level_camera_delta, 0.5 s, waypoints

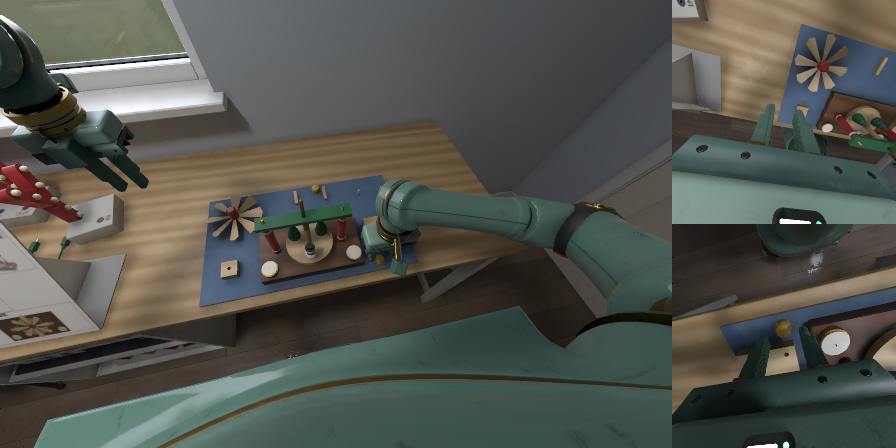R 114 512 226, 0 100 0, -98 0 -21, 42. L -377 310 279, 0 100 0, 98 0 21, 26. Base. Camera 569, 0 85 52, 100 0 0

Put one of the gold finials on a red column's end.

R501534499500500500500 L500500500 B500500500
